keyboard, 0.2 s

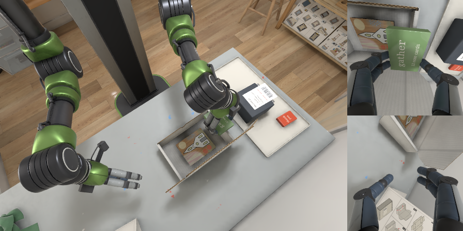R -165 548 20, 63 77 -11, 76 -64 -14, 50, tips 0 -34 145, 12 34 147, -12 33 146. L 135 585 207, 11 98 -17, 83 0 56, 59, tips 0 38 145, 12 -38 147, -12 -37 147. Base. Camera 1497, -6 92 38, 100 6 0

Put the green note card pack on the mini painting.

L> a37 f10 s27 k1 q1 l1 x15
